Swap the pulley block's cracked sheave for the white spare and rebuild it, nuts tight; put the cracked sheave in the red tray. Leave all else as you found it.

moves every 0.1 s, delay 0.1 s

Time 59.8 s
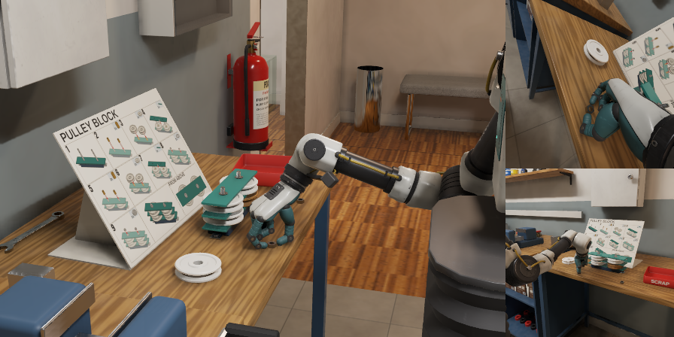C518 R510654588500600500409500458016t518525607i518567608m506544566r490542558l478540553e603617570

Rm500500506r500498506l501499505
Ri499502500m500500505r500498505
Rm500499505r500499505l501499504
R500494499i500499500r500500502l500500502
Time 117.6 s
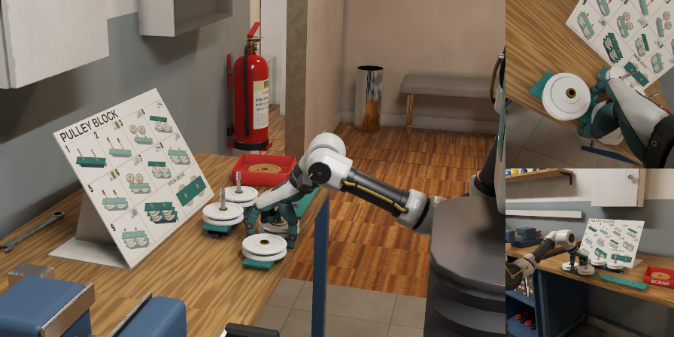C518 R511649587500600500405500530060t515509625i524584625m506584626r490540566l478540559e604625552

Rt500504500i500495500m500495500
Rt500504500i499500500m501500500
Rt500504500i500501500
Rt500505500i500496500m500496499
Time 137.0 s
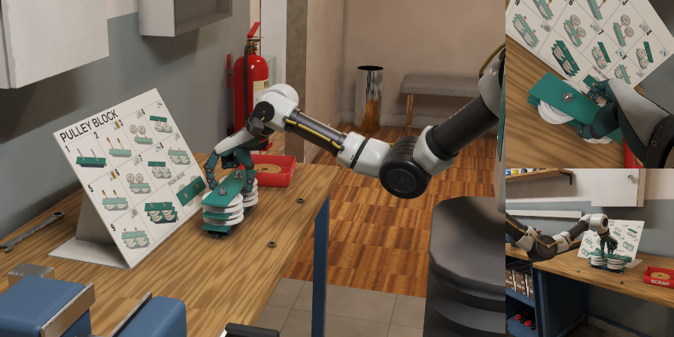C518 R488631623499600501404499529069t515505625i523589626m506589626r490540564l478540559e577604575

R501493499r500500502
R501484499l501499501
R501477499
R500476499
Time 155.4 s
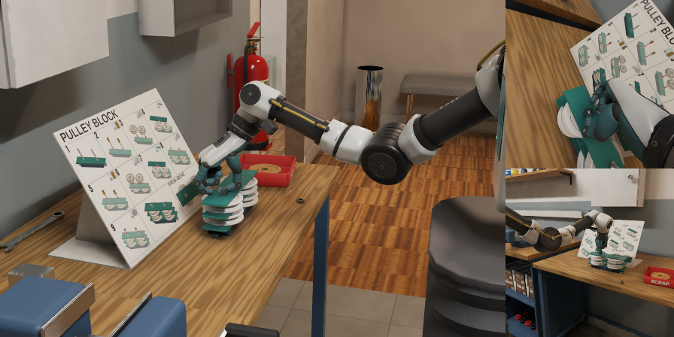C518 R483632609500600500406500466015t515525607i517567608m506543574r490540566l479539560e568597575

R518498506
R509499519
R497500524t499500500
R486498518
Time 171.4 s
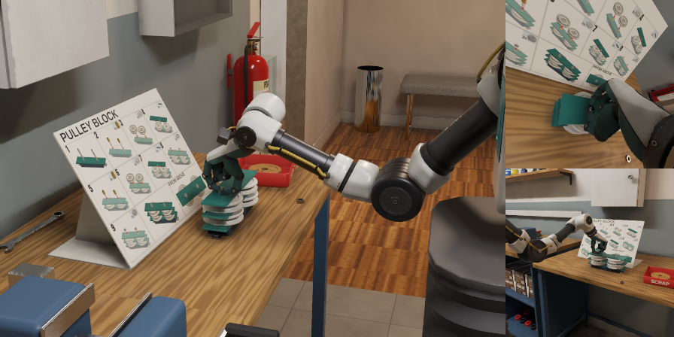C518 R484632610500600500422500563005t514533607i518561608m506545562r490543556l478542551e570609559

hold
Rt508518489
R501498498501504500500
R502498498501512500500
R502498498500518500500
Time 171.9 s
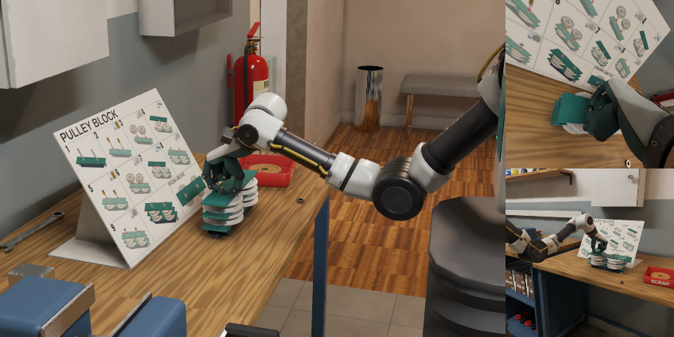C518 R484632610499600501423499563005t515533607i518561608m506545562r490543556l478542551e570609558

R502498499500520500500
R502498499500521500500
R502498499500521500500
R503499500500521500500
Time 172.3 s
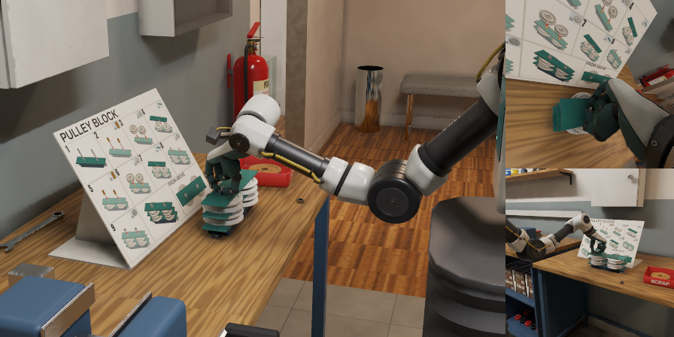C518 R484632610499600501442499582006t516532607i518561609m506545562r490543556l478542551e566608554

R503499500500520500500
R504499500501517500500
R505498499500510499500t501515491
R505498499500504499500
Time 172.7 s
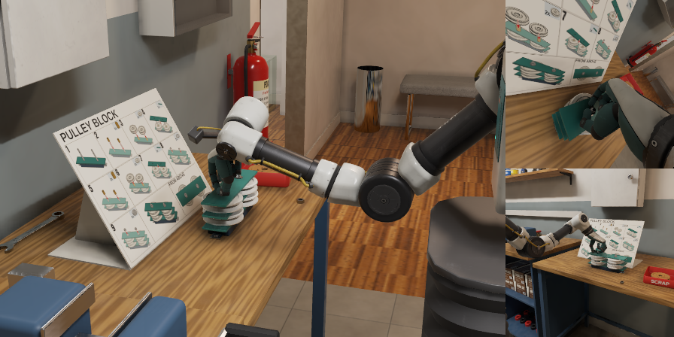C518 R483632610498600501462499592003t522535606i518560609m506545562r490543556l478542551e563607552

hold
hold
R502497499500500500500
hold
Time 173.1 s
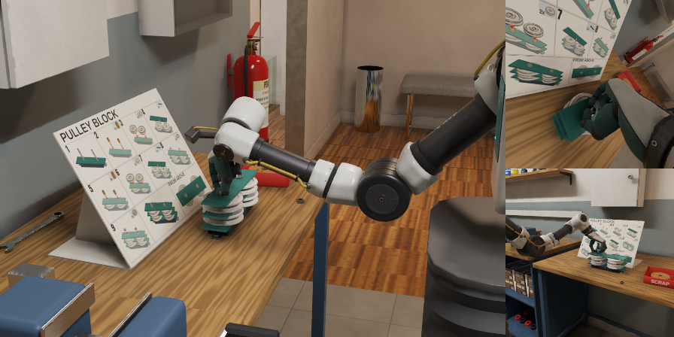C518 R483632610499600501465499594000t522538604i518560609m506545562r490543556l478542551e562606551

Rt497505498i503484489
Rt498506498i504483489
hold
Rt498503499i503485491m500500501r500500501l500500501
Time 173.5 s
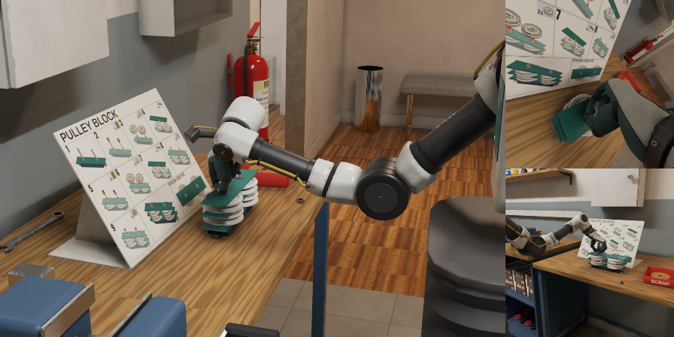C518 R483632611499600501465499594000t522545601i519557608m506545562r490543556l478542551e562606551

Rt497493502i501496495m500499505r500499504
Rt496486505i499508499m500500508r500498508l501498505
Rt496481505i499512499m500499510r500498507l501498507
Rt496482504i498512500
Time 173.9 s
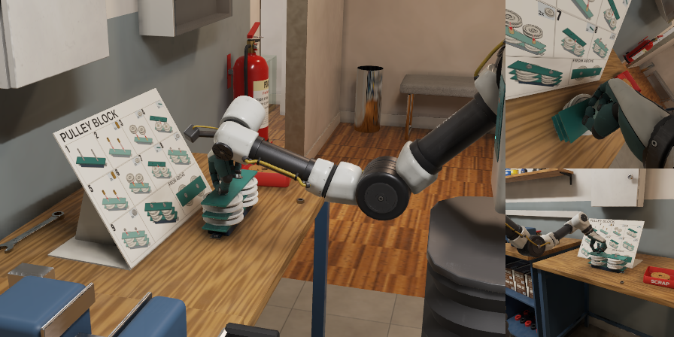C518 R484631610499600501465499594005t518534605i518564607m506544571r490541563l479540556e562606551

Rt498487502i499506500r500500502l500499504
Rt500496500i500501500r500500502
Rt500501500
Rt500503500
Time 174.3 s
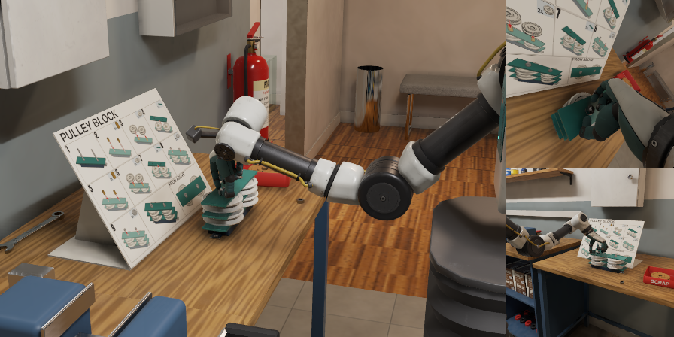C518 R484632610499600501465499594018t517523606i517569607m506544574r490540566l479539560e562606551

Rt500502500
R501498498
hold
R502493499
R503485500
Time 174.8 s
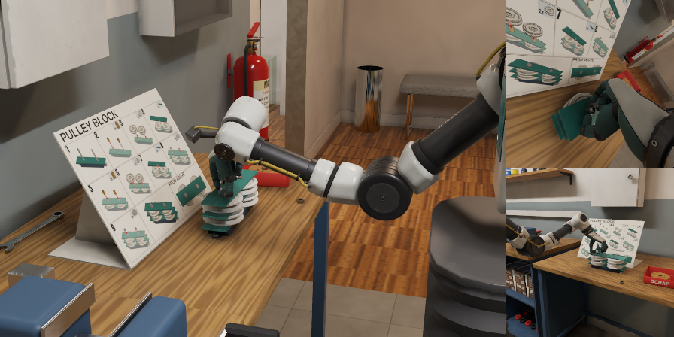C518 R484632610499600501465499594016t517525606i517569607m506544574r490540566l479539560e562606551

R504478500
R503477499
R501483499
hold
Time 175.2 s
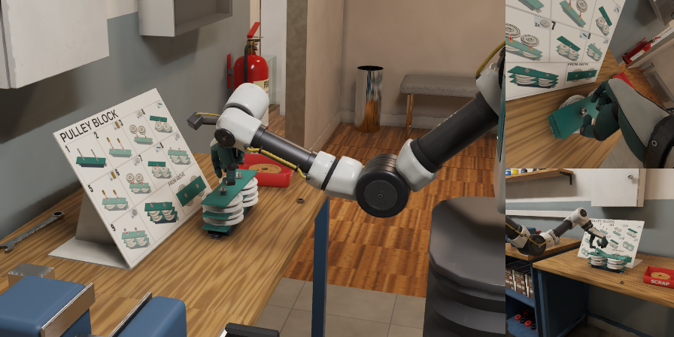C518 R485624610499600501465499594016t517525606i517569607m506544574r490540566l479539560e561605552

R501497499500501499500
hold
hold
hold
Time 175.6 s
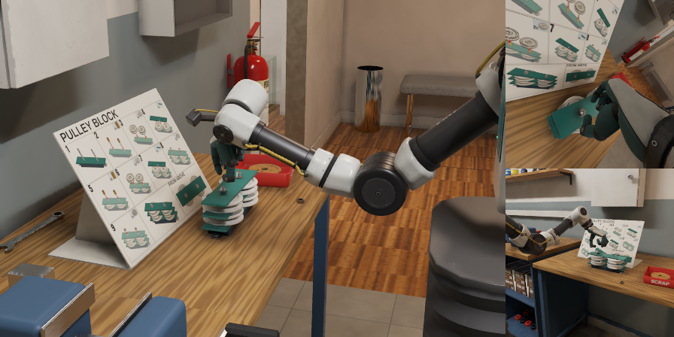C518 R485624610500600501466499594016t517525606i517569607m506544574r490540566l479539560e560604552

hold
R500499498500496500500
R500500498500491500500
R501501499500486500500
R502501500500484500500
R501501500500483500500
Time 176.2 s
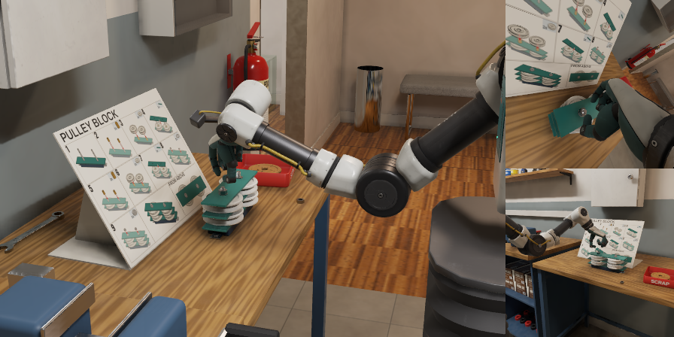C518 R484624610500600500455500589016t517525606i517569607m506544574r490540566l479539560e562605553

R501501499500482500500
R501501498500481500500
R501501499500481500500
R501501499500482501500
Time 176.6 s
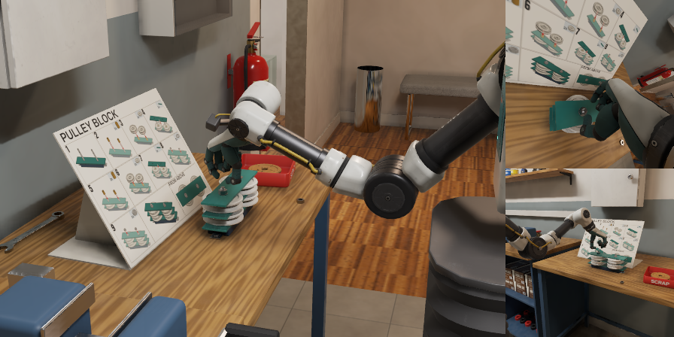C518 R485626610500600500432500573016t517525606i517569607m506544574r490540566l479539560e567608558

R501501499500482501500
R501501499500482500500
R500501499500482500500
R500502499500485500500
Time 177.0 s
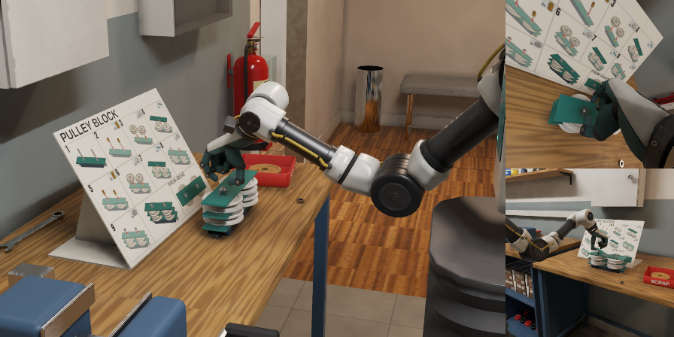C518 R485627610500600500415500553016t517525606i517569607m506544574r490540566l479539560e571608563

R501504499500489500500
R501510499500494500500
R501513498
R501509498
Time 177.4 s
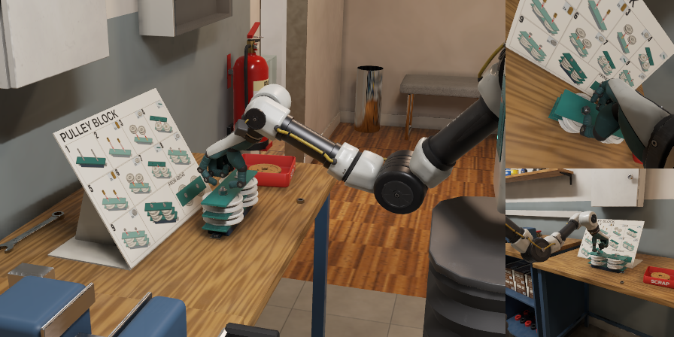C518 R485630611500600500409500541016t517525606i517569607m506544574r490540566l479539560e573608564

hold
hold
hold
Rt501504500i501495500
hold
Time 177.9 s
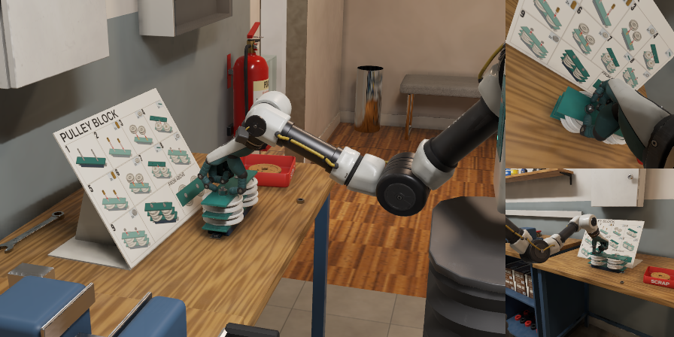C518 R485632610500600500409500541015t517526606i517568607m506544574r490540566l479539560e573609564

Ri500495500
Rt500502500i500496500
Rt500502500i500496500
Rt500502500i500501500
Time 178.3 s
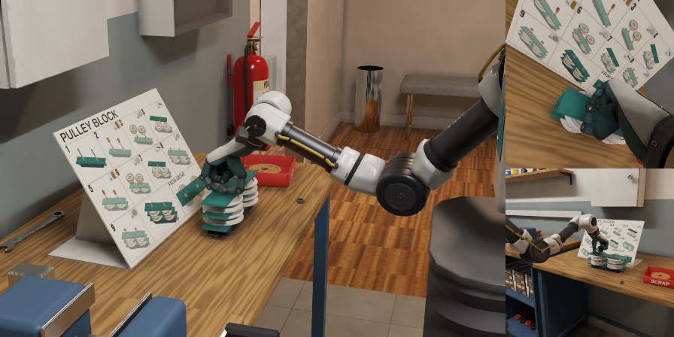C518 R485632610500600500409500541008t517530606i518563608m506544574r490540566l479539560e573609564

Rt500503500i500501500
Rt500503500
Rt500503500
Rt500503500
Rt500500499
R500499499t501504497i501493497m500500499r500500499l500500499
Rt501511493i502487493m500500497r500500497l501500497
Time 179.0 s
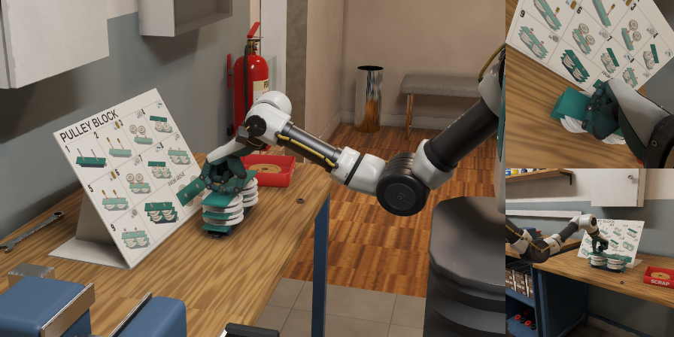C518 R485632610500600500409500541005t518534606i518564608m506544574r490540566l479539560e573609564

Rt502516491i503483491
Ri503484491m500500497r500500497l501501497
Rt501517491m500500497r500500497l501500497
Rt501518490i498484490m500500497r500500497l500500498
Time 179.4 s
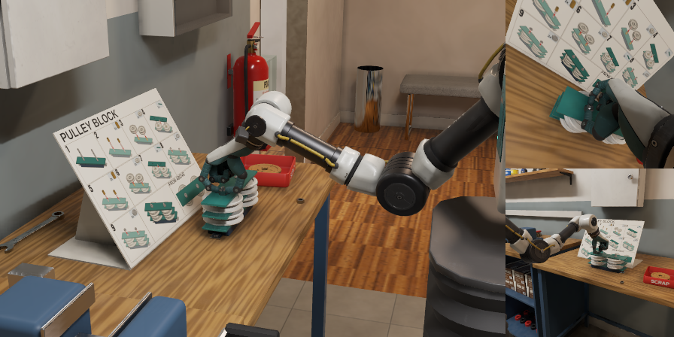C518 R485632611500600500409500542004t519534606i523561608m506544571r490540563l479539557e573609564

Rm500500497r500500497l500500498
Rm500500497r500500497l500500498
R502499501500501500500
R502499500500508500500t505518489m500500497r500501498l500501498
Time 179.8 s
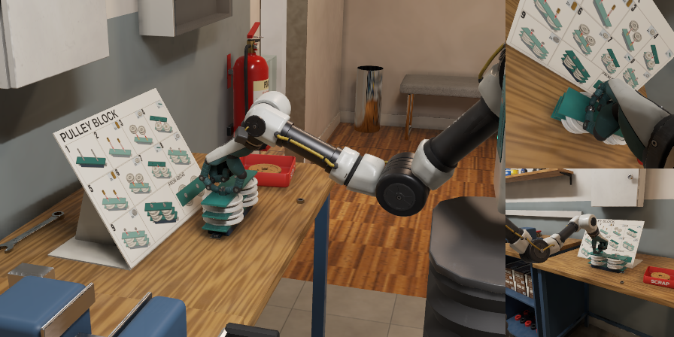C518 R484632610500600500409500541004t516534607i518562608m507544566r491540559l479539553e573609564

R502499500500516500500
R502499499500520500500
R502499499500521500500i503484491m500501498r499501499l500501499
R502499499500521500500
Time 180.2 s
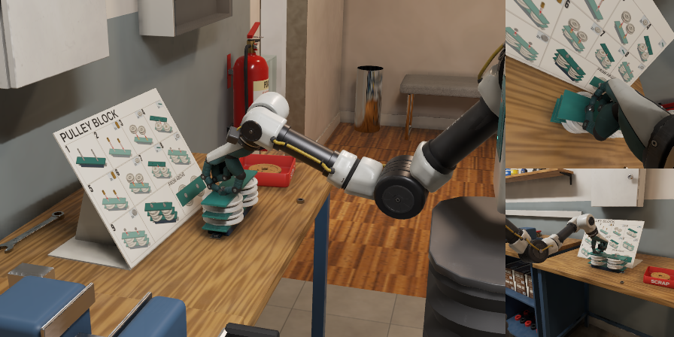C518 R484632610500600500420500559004t516534606i518562607m507544564r491541557l479540552e571609559

R502499498500521500500
R501499497500521500500r500501499l500501500
R500499497500520500500
R501499498500513499500
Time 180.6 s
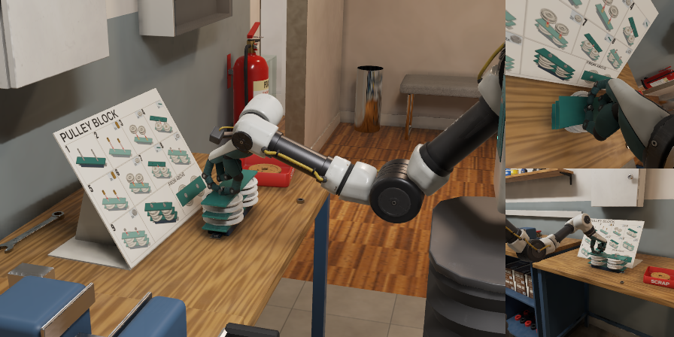C518 R485632610499600500440500580004t515534607i524561608m507545562r490542556l478542551e567609555

R501499498500506499500t507518488r500501500
Rt508518488i498483490
hold
hold
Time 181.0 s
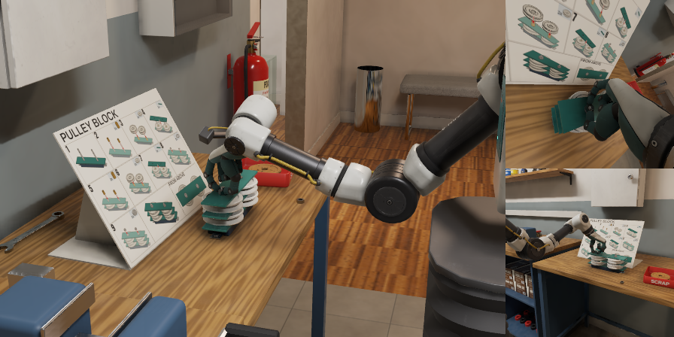C518 R485632610500600500447500585004t514535606i522562608m507545562r490543556l478542551e566608554

R504500501500508500500t507518489i503483490
R506499500500515500500t501514492
R506499500500518500500i503484490
R505499500500519499500t499513492
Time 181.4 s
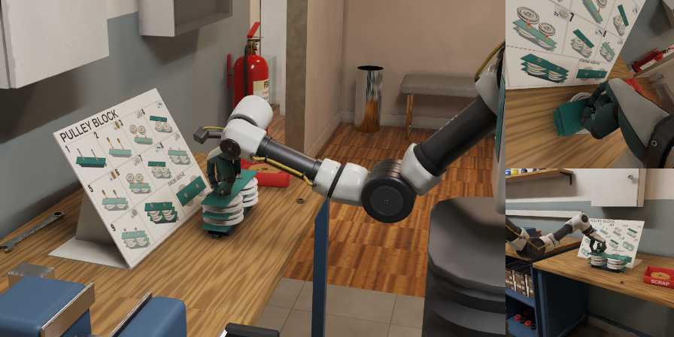C518 R484632609499600500457500590000t523538605i521561608m507545562r490543556l478542551e563607552

R505499500501519499500i501483489
R505499500501518499500
R506499500500512499500
Rt498505497i502486490
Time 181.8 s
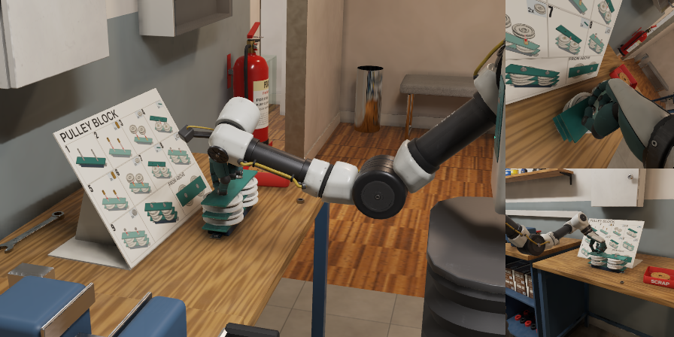C518 R483632610500600500480500598000t522546600i519558607m507545562r490543556l478542551e559604550

Rt498503499i502488492
R509498497501501500500
hold
Rt499503498i502487491
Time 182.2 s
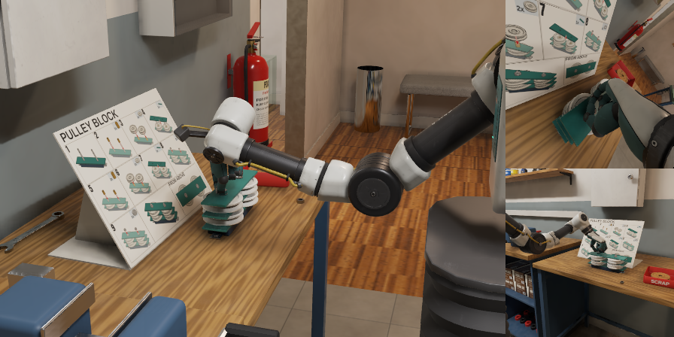C518 R483632610499600500482500598000t521547600i519558607m507545562r490543556l478542551e559604550

R502497498500500500500
hold
Rt499508497i502483490
hold
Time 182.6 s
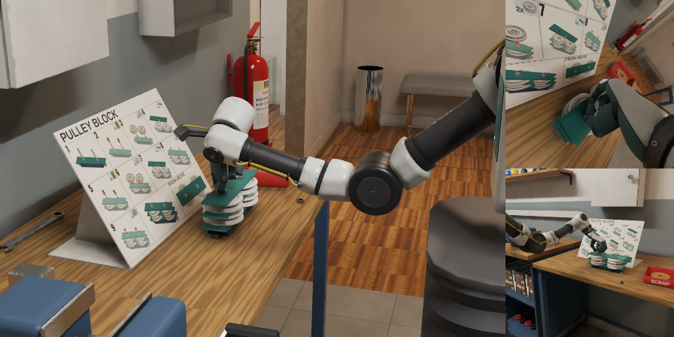C518 R483632610499600500482500598000t521546600i520557607m507545562r490543556l478542551e558603550

hold
Rt500510495i503482489
hold
R501498499
Ri504482488
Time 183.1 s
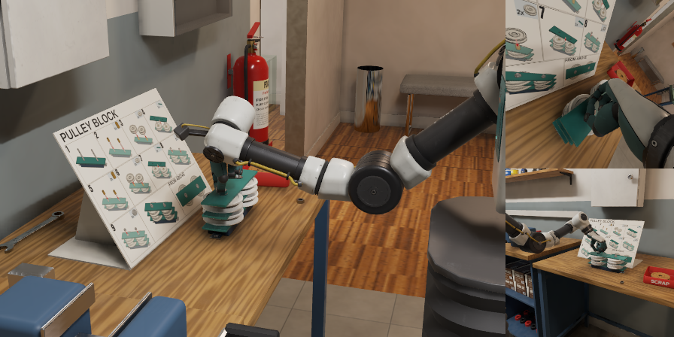C518 R483632610499600500482500598000t520546602i519557608m507545562r490543556l478542551e558603550

Rt501511493i504482488
hold
R501498499t501512492
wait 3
Rt501511492i504484489
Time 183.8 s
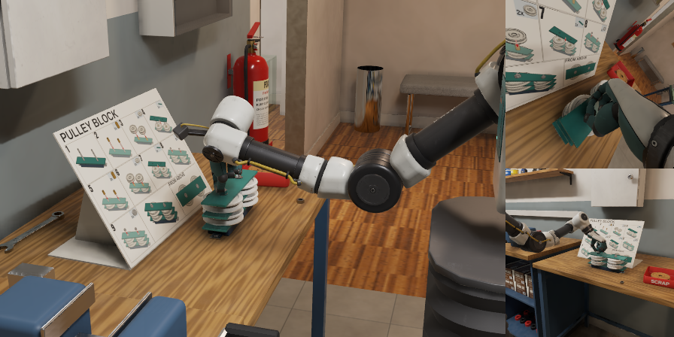C518 R482632611499600500482500598000t520545603i519555608m507545562r490543556l478542551e557602551

Rt500505495i503490492m500500502r500499501l501499501
Rt498492501i500503498m500498507r500498504l501498505
Rt498482503i499514500m500499508r500499506l500499505
Rt498481504i498515501r500499504l500499503
Rt499484503m500500502l500500502
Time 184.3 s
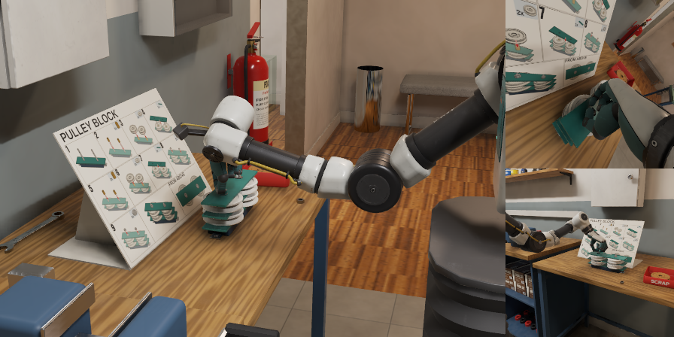C518 R482631610499600500482500598009t518531605i518567608m507543570r490541562l478540556e557602551

Rt499490501m500500504r500500502l500500502
Rt500497500r500500502l500500502
Rt500501500i500499500r500500502
Rr500500502
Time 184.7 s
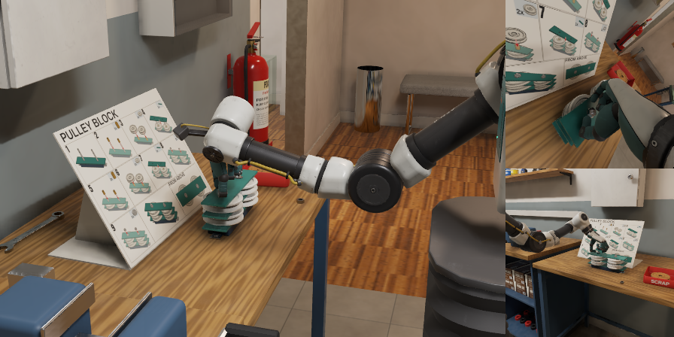C518 R482632611500600500482500598018t517524606i517569608m507543574r490541565l478540558e557602551

Rt500502500l501500501
Ri500499500
Rr500499501l500499501
Rl500499501
R501497498
R505491497
R509485496500501499500
R508480497
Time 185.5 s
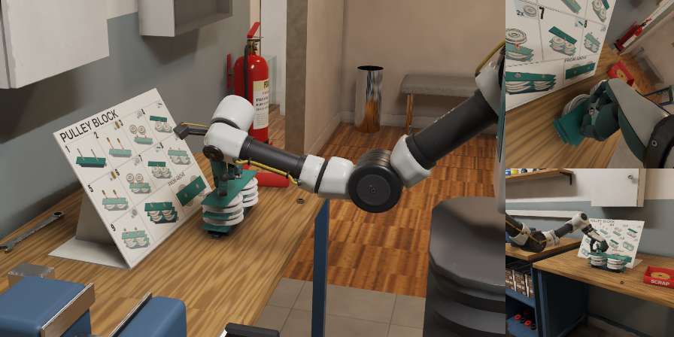C518 R483630610500600500482500598016t517525606i517568608m507543574r490540566l479539560e558603550

R504480498500500500500
R501485499
hold
hold
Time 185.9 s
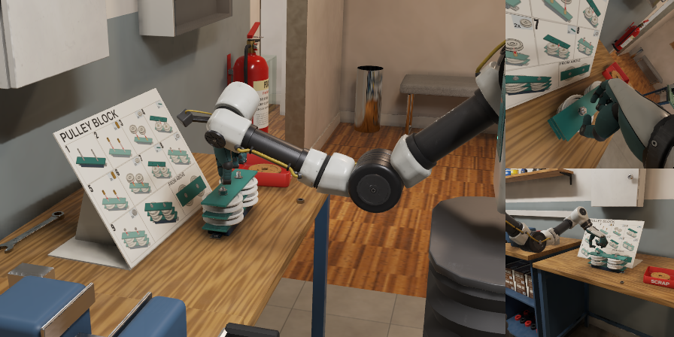C518 R485624610500600500482500598016t517525606i517568608m507543574r490540566l479539560e557602551

hold
hold
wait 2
R506490503500499500500
R512485508500497500500
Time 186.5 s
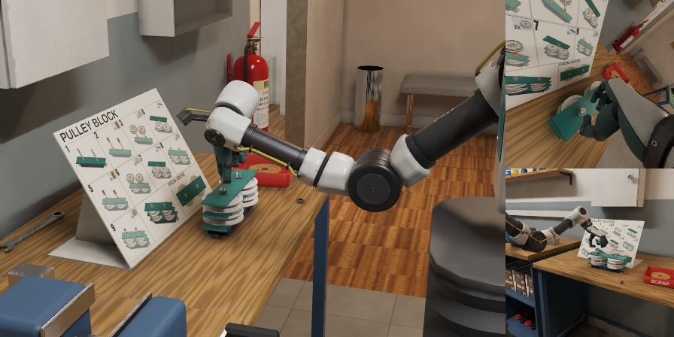C518 R485623610500600500482500598016t517525606i517568608m507543574r490540566l479539560e558602551

R523494519500493500500
R533510527500490500500
R540520533500489500500
R540520533500489500500
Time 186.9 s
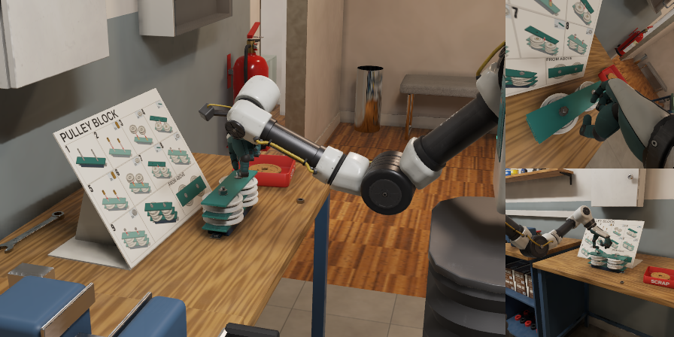C518 R495624619500600500472500596016t517525606i517568608m507543574r490540566l479539560e565606558

R539519532500489500500
R539519532501489500500
R538520532501489500500
R539520533500489500500
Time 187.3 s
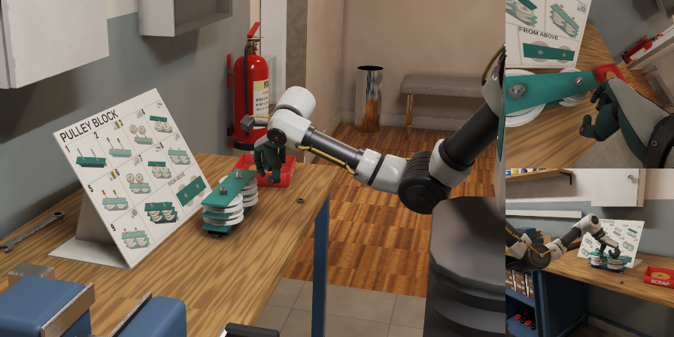C518 R513634634500600501456500590016t517525606i517568608m507543574r490540566l479539560e591611575

R539520533500489500500
R538518531500489501500
R531515525500491501500
R523510518500493500500
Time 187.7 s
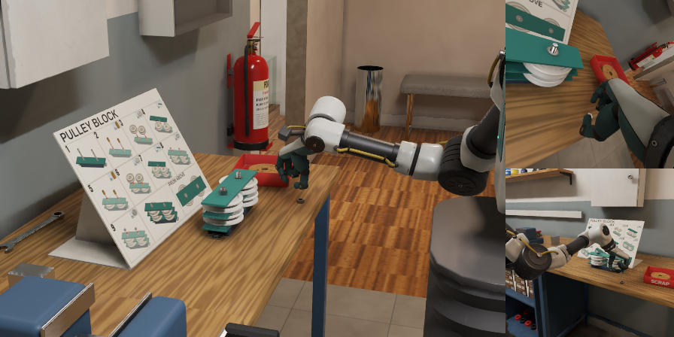C518 R527643647500600500443500582016t517525606i517568608m507543574r490540566l479539560e611605587

R512504509
hold
hold
hold
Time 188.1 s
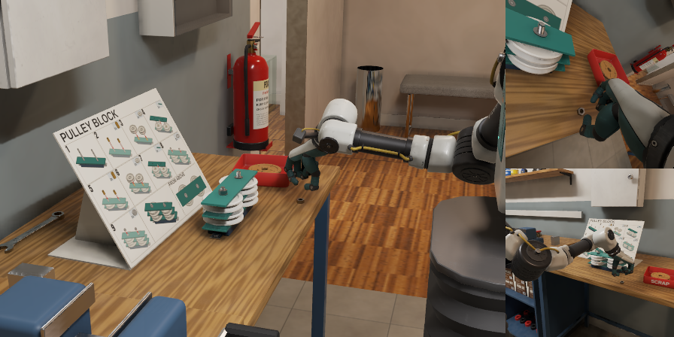C518 R530644650500600500440500580016t517525606i517568608m507543574r490540566l479539560e615603589

R500499499
hold
hold
hold
R500506499500496500500
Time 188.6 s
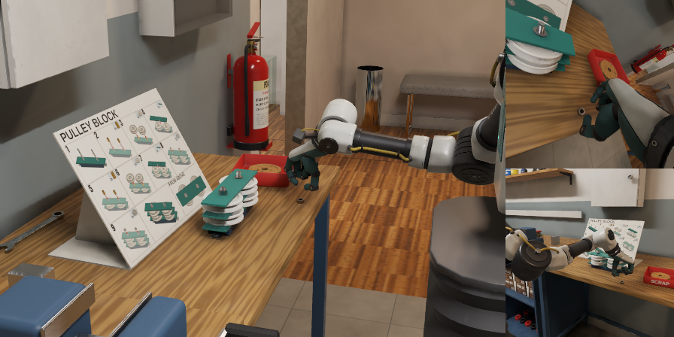C518 R530644650500600500440500580016t517525606i517568608m507543574r490540566l479539560e615603589

R500514500500492500500
R500519500500489500500
R499518500500490501500
R499514499500493501500
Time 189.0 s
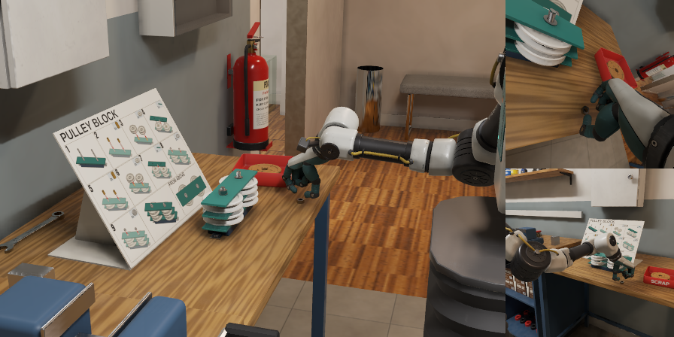C518 R530651650500600500431500572016t517525606i517568608m507543574r490540566l479539560e615604588

R500509499
hold
R500500498
hold
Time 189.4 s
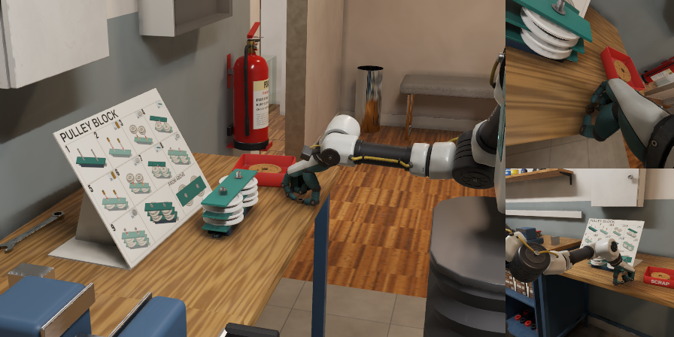C518 R530654650500600500429500570016t517525606i517568608m507543574r490540566l479539560e614604588

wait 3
Rt500505500i500495500
hold
Ri500495500
Rt500502500i500495500
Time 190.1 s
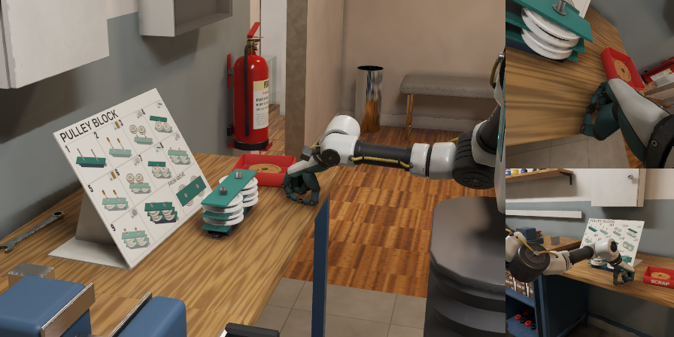C518 R530654650500600500429500570010t517529606i518564608m507543574r490540566l479539560e614605588

Ri500495500
Rt500502500i500495500
Rt500499500i500499500
Rt500502499i500498499m500500499r500500499l500500499
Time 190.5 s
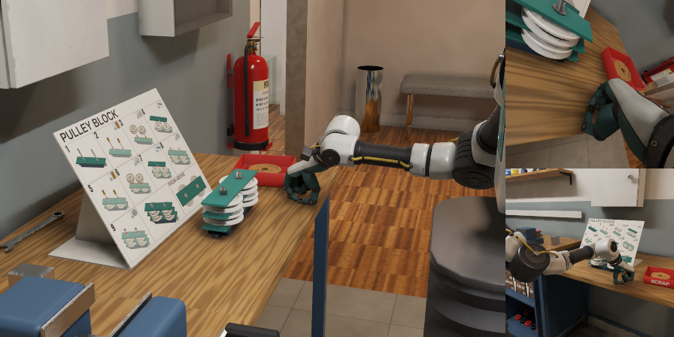C518 R530654650500600500429500570006t517530607i518560608m507543574r490540566l479539560e614605588

Rt501505497i501495497m500500497r500500497l501500497
R500500499t501507497i501494497
Rm500500497r500500497l501501497
R501499499t500507497i501492497m500500497r500500497l501500497
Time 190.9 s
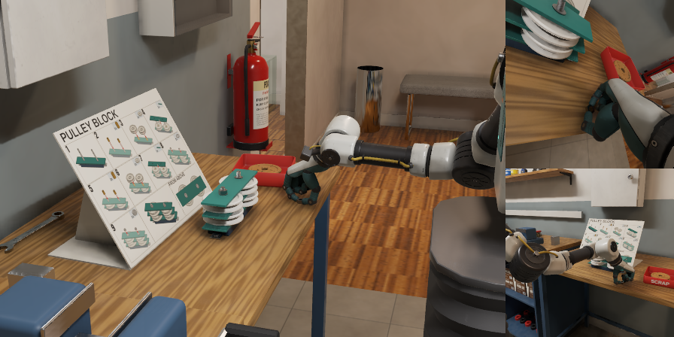C518 R530654650500600500429500570005t518532606i518560607m507543571r490540563l479539557e614605588

Rm500500497r500500497l500500498
Rm500500497r500500497l500500498
R500500499
Rm500500497r500501497l500501498
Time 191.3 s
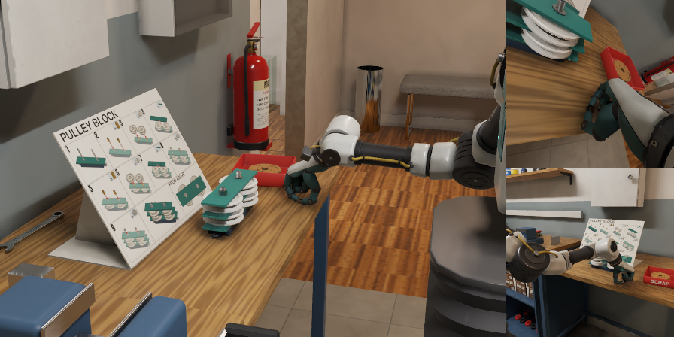C518 R530654650499600500429500570005t518532606i518560608m507544567r490540560l479539554e614605588

hold
Rm500500497l500501498
Rm500501498r499501499
hold
hold
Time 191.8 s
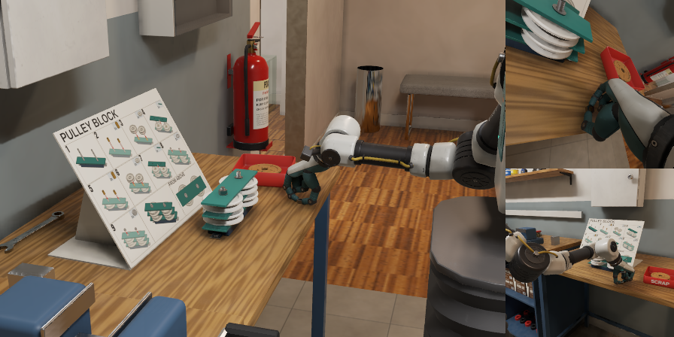C518 R530654650499600500429500570005t518532607i518560608m507544563r490541557l478541551e614605588

R500497499m500501499r500502499l500501499
R500495499
R500492499
R500488499
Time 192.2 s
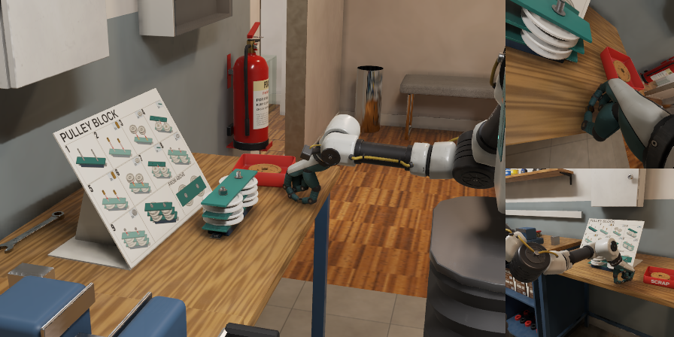C518 R530653650500600500429500570006t518532607i518560608m507545562r490543556l478542551e615604588

R499480498
R496473498500499500500
R490470495500494500500
R483471493500489500500
